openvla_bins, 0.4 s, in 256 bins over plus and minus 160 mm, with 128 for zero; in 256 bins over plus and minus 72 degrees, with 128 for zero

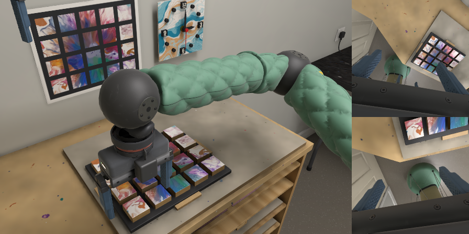R -69 146 543, -1 83 56, 80 -33 50, 110. L -316 -126 502, -1 83 56, 58 -45 68, 110. Camera 611, 1 -83 -56

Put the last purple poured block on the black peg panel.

done
